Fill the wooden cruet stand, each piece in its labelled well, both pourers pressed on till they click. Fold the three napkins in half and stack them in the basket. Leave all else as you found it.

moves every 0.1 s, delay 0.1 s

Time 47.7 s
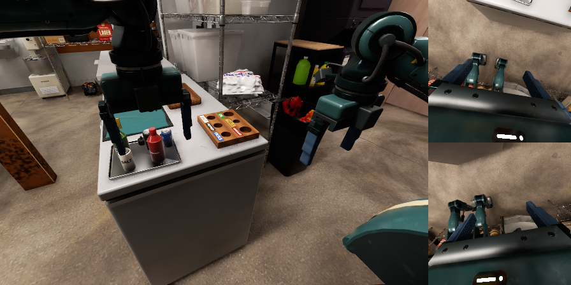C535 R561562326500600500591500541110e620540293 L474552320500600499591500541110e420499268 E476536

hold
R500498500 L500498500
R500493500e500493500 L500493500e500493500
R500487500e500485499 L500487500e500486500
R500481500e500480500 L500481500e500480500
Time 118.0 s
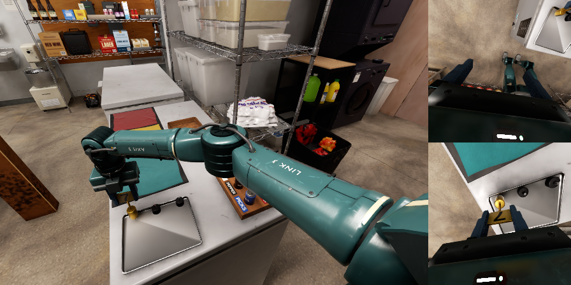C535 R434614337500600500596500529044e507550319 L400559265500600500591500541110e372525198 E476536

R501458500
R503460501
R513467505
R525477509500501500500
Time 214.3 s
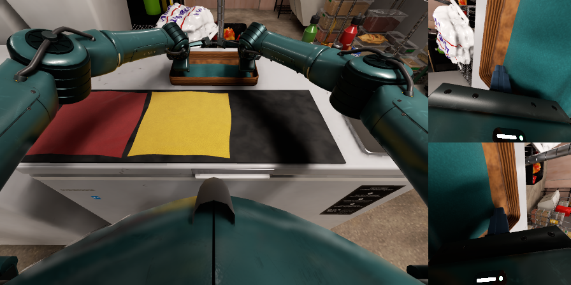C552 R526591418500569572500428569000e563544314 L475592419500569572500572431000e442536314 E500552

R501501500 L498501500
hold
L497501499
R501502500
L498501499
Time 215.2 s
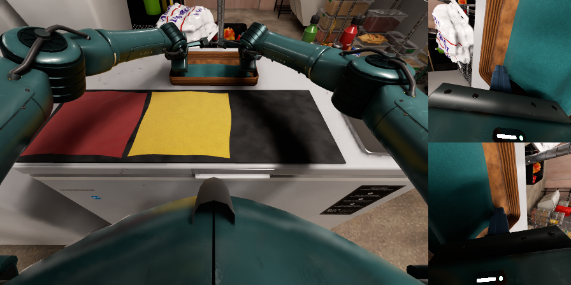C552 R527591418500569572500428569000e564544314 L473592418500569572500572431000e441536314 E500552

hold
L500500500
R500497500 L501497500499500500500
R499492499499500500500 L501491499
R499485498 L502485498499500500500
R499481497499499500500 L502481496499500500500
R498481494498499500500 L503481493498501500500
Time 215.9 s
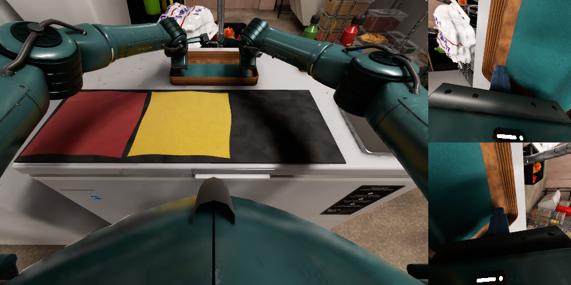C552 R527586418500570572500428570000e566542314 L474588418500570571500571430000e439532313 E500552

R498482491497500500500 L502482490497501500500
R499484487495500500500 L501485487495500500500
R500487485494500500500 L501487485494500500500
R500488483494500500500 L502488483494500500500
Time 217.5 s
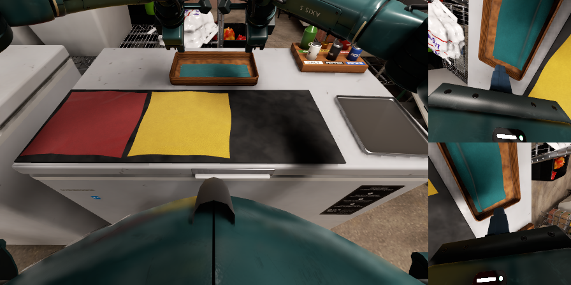C552 R527568396500585553500447585000e577530312 L476570396500585553500553415000e428516309 E500552

hold
R500500500 L500499500
R500495500e500493500 L500495500e501492499
R500487500e500485500 L500487500e501484499
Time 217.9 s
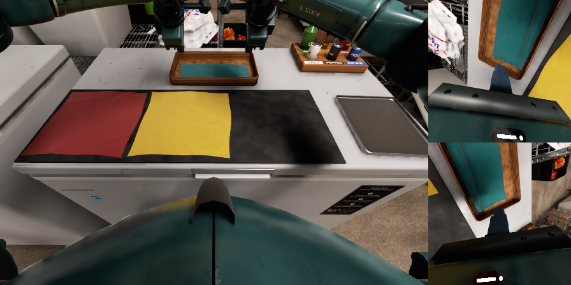C552 R527568396500585552500448585000e577530312 L476570396500585553500553415000e428515309 E500552

R500478500e500478500 L500479500e501478499
R500474500e500476500 L500474500e500477499
R500474500e500476500 L500473500e500477500
R500474500e500476500 L500474500e500476500
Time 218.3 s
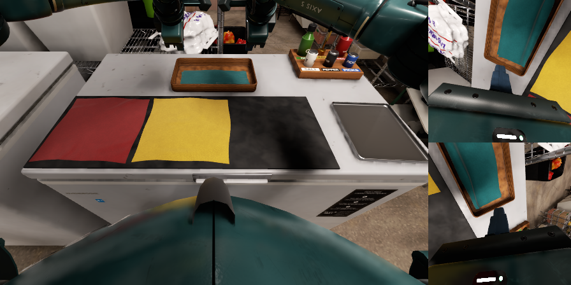C552 R527567396499585553500447585000e577529312 L476568396500585553500553415000e428514309 E500552

R500478500e500477500 L500479500e500477500
R500485500e501481500 L500485500e500480500
hold
hold
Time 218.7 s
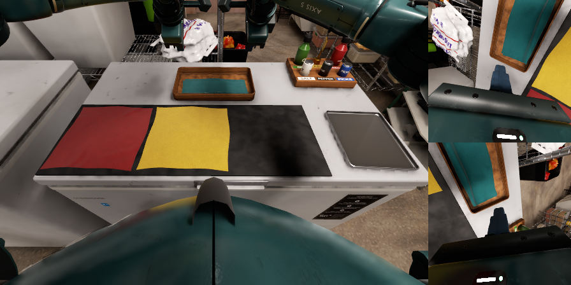C552 R527568396500585553500447585000e577529312 L475569396500585553500553415000e428514309 E500552

hold
hold
hold
R497501493498501500540 L498502493498500500540
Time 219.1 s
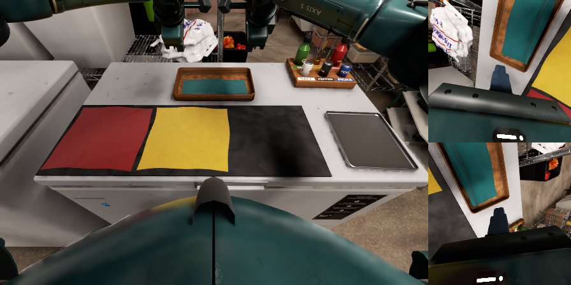C552 R527568396500585553500447585000e577529312 L475569396500585553500553415000e428514309 E500552

R494505485495501500540 L495505484495500500540
R491507476492500500540 L491507476492500500540
R490509469490500500540 L489509470490500500540
R489511467489500500534 L488511467489500500534
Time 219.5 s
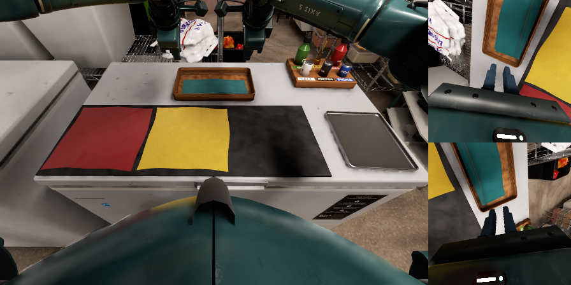C552 R524571387500590544500456590025e578529311 L472572387500590544500544410025e422513307 E500552

R489511467489500500500 L488511467489500500500
R489511467489501500500 L488510467489500500500
R489510466489501500500 L488510467489500500500
R488511467488500500500 L488511468488501500500
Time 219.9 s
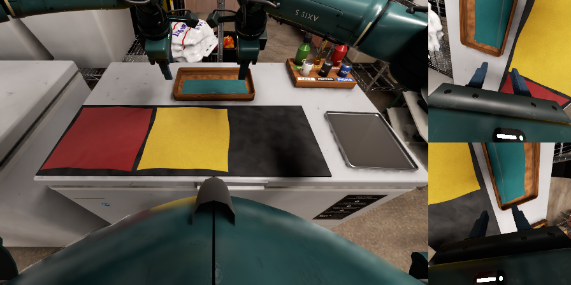C552 R519575373500596529501471596050e579531311 L467576373500596530500530404050e414513304 E500552

R488512468488500500500 L488513468488501500500
R489515469489500500500 L488515469489500500500
R489516469490500500500 L488516470490500500500
R488519471492500501500 L488518472492500500500
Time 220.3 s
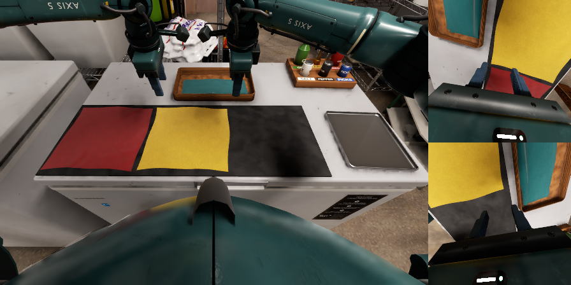C552 R514581359501599514501486599050e578534312 L462582360500599514499514401050e408515301 E500552

R488520474494501501500 L488521474494500500500
R489522475495501500500 L489523475494500500500e487506494
R490522477495500500500 L489523477494500500500e490504495
R491521479495500500500 L490521480494500500500e491507496
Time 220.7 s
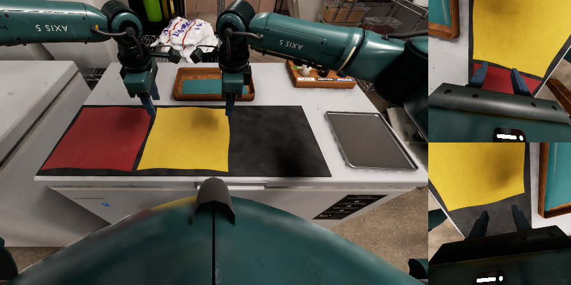C552 R510590349500600506502494600050e577539312 L457592349500600506499506400050e402518298 E500552

R492519482496500500500 L492519483495500500500e491509496
R493514486497500500500 L494514487497500500500e494506497
R496509491498500500500 L496510491498500500500
R498505495 L498504496
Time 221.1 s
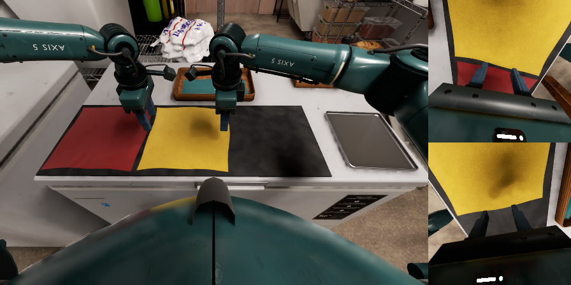C552 R507596343500600502502498600050e576542312 L455598343500600501499501400050e399520297 E500552

R499502498499500500500 L499502498
R500500500
hold
hold
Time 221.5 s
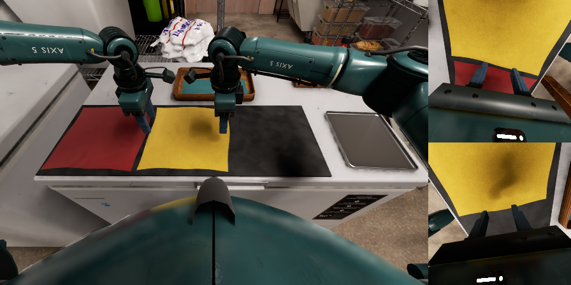C552 R507597342501600501502499600050e576542312 L454598343500600500499500400050e399520297 E500552

R500503500 L500502500
R501506500 L500505500
R501509500 L500509501
R501511500 L500511501500501501500
R501512500 L501512500
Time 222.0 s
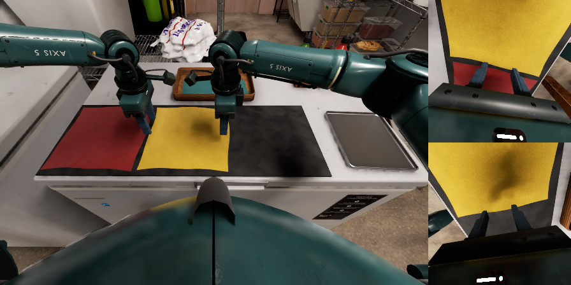C552 R507599342500600501502499600050e576544312 L454601343500600500499500400050e399522298 E500552

R502513499 L501512500499501500500
R502513499499500501500 L501512500
R501512500 L500511500
R501511500 L500511500
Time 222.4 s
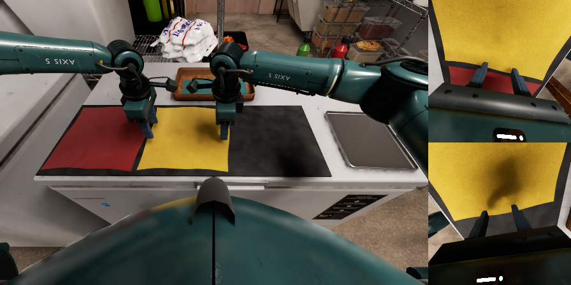C552 R508605342500600500502500600050e577547311 L455606343500600499498499400050e400524299 E500552

R500510500 L500509501
R500508500 L500507500
R500505500 L500504500
L500502500
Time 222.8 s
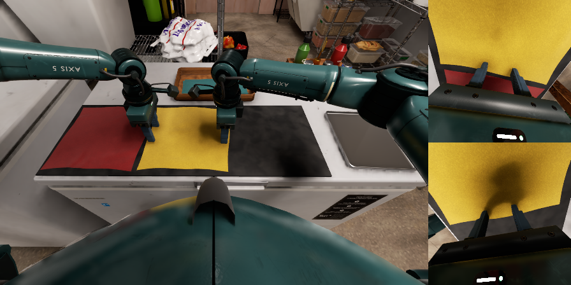C552 R508608342500600500502500600050e577549311 L455609343500600499498499400050e401526299 E500552

hold
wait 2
R500502500 L500502500
R500503500 L500503500
hold
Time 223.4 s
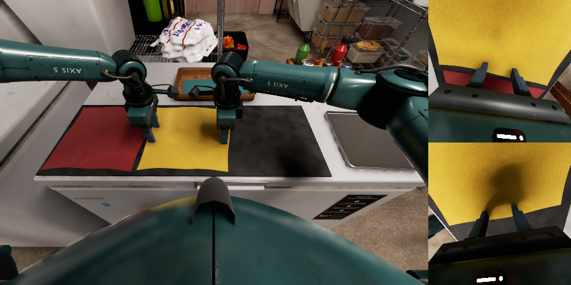C552 R508609342499600500502500600050e577549311 L455610343500600499498499400050e401526299 E500552

R500503500
hold
hold
L500502500
L500503500
hold
hold
R500503500500500500490 L500503500500500500490
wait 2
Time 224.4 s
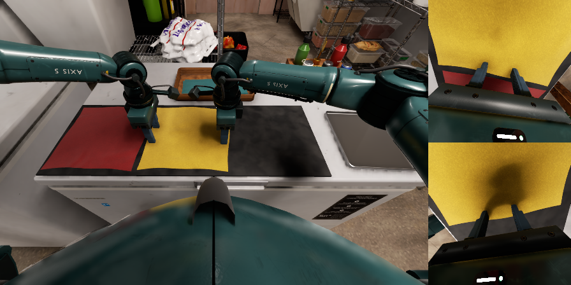C552 R508609342500600500502500600046e577549311 L455610343500600500498500400050e401526300 E500552

R500503500500500500497
hold
L500503500500500500497
hold
